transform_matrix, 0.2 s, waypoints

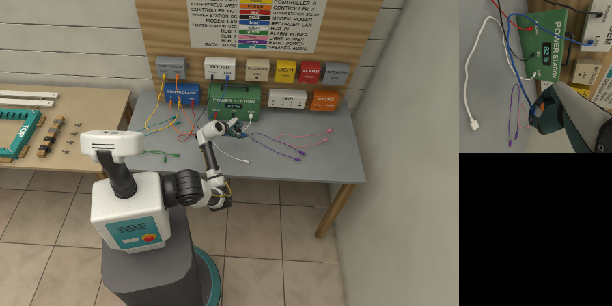R 449 -488 967, -19 -72 -66, 98 -21 -5, 2, tips 14 35 123, 16 60 125, 7 45 63, -10 43 56, -22 41 51. Base. Camera -535 -200 2168, 59 -14 -80, -21 -98 1
matrix: 0.100 0.977 -0.189 0.449 0.658 -0.207 -0.724 -0.488 -0.747 -0.052 -0.663 0.967; gripper: 0.002; thumb: 0.014 0.035 0.123; index: 0.016 0.060 0.125; middle: 0.007 0.045 0.063; ring: -0.010 0.043 0.056; little: -0.022 0.041 0.051
base: 0.000 0.000 0.000

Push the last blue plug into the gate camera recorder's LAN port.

matrix: -0.053 0.998 -0.041 0.459 0.676 0.006 -0.737 -0.463 -0.735 -0.067 -0.675 0.984; gripper: 0.000; thumb: 0.017 0.049 0.118; index: 0.018 0.046 0.120; middle: 0.007 0.045 0.062; ring: -0.010 0.042 0.056; little: -0.021 0.041 0.051
